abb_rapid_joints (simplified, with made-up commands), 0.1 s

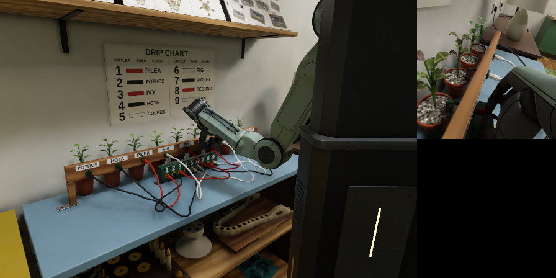R joints -52 17 96 -41 -100 100, 535 362 880, 28 22 -93, 60 -80 -1, 0, tips 22 46 128, 24 72 130, 8 54 76, -14 52 67. Torso joints 655. Base. Camera -625 328 1263, 96 2 -28, 3 -100 1
MoveAbsJ [-51.7,17.2,96.0,-40.6,-99.8,100.1], v10, fine, tool0;
g_MoveTo 0.0;
Set_thumb [22.1,46.4,128.3];
Set_index [24.2,71.6,130.5];
Set_middle [8.0,54.0,75.7];
Set_ring [-14.2,51.9,67.4];
Set_torso [655.2];
Set_base [0.0,0.0,0.0];

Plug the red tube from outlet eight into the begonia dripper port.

MoveAbsJ [-51.8,17.2,96.1,-40.7,-99.9,100.1], v10, fine, tool0;
g_MoveTo 0.4;
Set_thumb [24.1,58.4,121.8];
Set_index [26.2,59.4,123.8];
Set_middle [8.0,54.0,75.8];
Set_ring [-14.2,51.8,67.5];
Set_base [0.1,0.0,0.0];
